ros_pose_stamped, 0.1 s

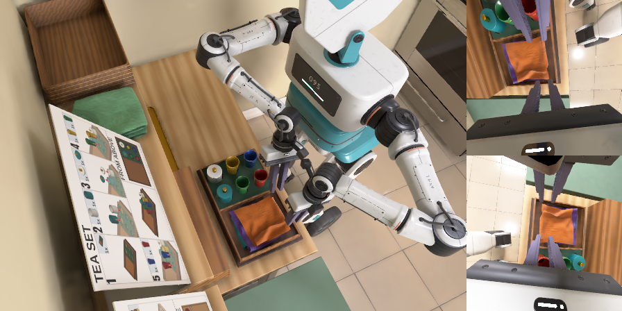R 345 127 130, 24 30 -92, 96 -23 18, 20. L 366 243 126, 20 -3 -98, -96 17 -20, 20. Base. Camera 765 457 1230, -29 -40 -87, -83 55 3
right_pose: {position: {x: 0.3445, y: 0.1268, z: 0.1296}, orientation: {x: -0.760, y: -0.620, z: -0.193, w: 0.040}}
right_gripper: {position: 0.0196}
left_pose: {position: {x: 0.3656, y: 0.2432, z: 0.1264}, orientation: {x: -0.641, y: 0.761, z: -0.077, w: 0.066}}
left_gripper: {position: 0.0203}
base: {forward: 0.0000, left: 0.0000, turn_left: 0.000}

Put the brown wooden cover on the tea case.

right_pose: {position: {x: 0.3501, y: 0.1268, z: 0.1477}, orientation: {x: -0.760, y: -0.622, z: -0.180, w: 0.053}}
left_pose: {position: {x: 0.3711, y: 0.2432, z: 0.1445}, orientation: {x: -0.642, y: 0.763, z: -0.062, w: 0.055}}
